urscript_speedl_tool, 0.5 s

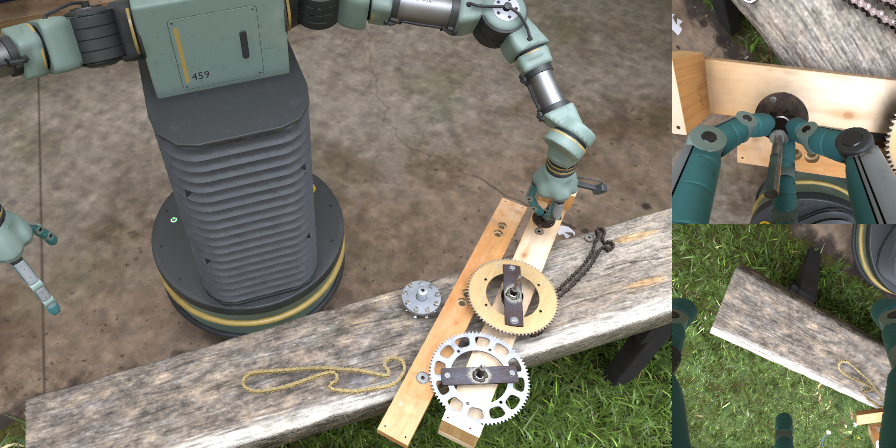R -515 853 568, 0 100 0, 96 0 29, 142, tips 0 -82 147, 71 41 147, -71 41 147. L 466 1099 906, 6 100 4, 14 3 -99, 9, tips 0 10 146, 15 -8 147, -9 -4 146. Camera 1196, -1 78 62, 100 1 0

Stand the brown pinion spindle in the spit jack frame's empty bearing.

speedl(in_tool([0.000, 0.000, 0.000, 0.00, 0.00, 0.00]), a=5) # right
rq_move(0) # right
set_thumb([0.000, 0.000, 0.000]) # right
set_index([0.000, 0.000, 0.000]) # right
set_middle([0.000, 0.000, 0.000]) # right
speedl(in_tool([-0.001, 0.001, 0.020, 0.00, 0.00, 0.00]), a=5) # left
rq_move(255) # left
set_thumb([0.000, 0.000, 0.000]) # left
set_index([0.000, 0.000, 0.000]) # left
set_middle([0.000, 0.000, 0.000]) # left
